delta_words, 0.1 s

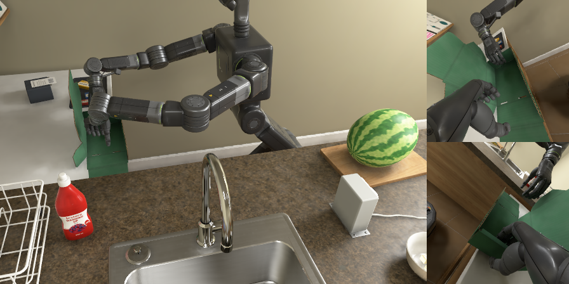R -472 859 1368, 0 100 -1, 29 -1 -96, 30, tips 15 25 125, 21 69 125, 3 69 125, -13 70 122, -28 72 110. L -396 783 1099, -1 100 1, 54 1 -84, 61, tips 16 -9 124, 21 -84 125, 4 -85 125, -12 -85 121, -27 -87 109. Base. Camera 1740, 1 59 81, 100 -2 0

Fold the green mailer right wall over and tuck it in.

R right 0 tipaway 0 close 6t500505500i500496500m501495500r500495500l500495500 L right 0 close 1t500500500m500500500r500500500l500500500 B500500500
